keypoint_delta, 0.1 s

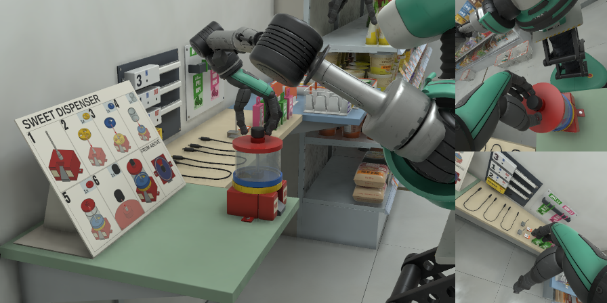R 340 145 1631, 0 100 0, -89 0 45, 96, tips 15 -12 123, 21 106 124, 4 106 125, -13 107 122, -28 104 102. L 61 346 1249, -1 100 -1, -100 -1 -7, 38, tips 15 -20 124, 21 -73 126, 4 -73 125, -13 -73 121, -27 -75 110. Base. Camera 539, 0 30 95, 100 1 0

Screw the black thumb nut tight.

R501500500 L501499499509501468495501533t500500500i500500500m500500500r500501500l500500500 B500500500
